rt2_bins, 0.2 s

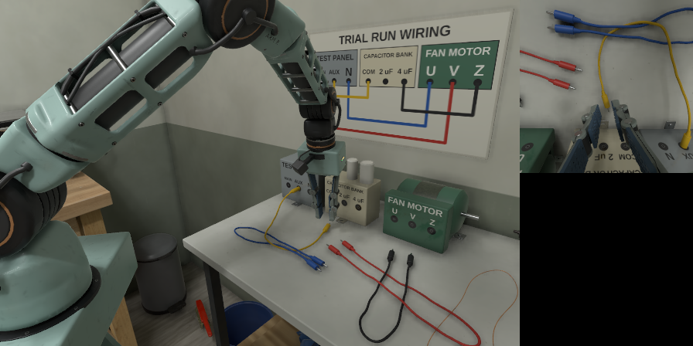R 510 346 59, 9 15 -99, -84 54 1, 23. Base. Camera 330 -382 447, 3 94 -35, 100 -6 -8

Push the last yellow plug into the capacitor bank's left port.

0 128 128 116 128 128 125 212 128 128 128
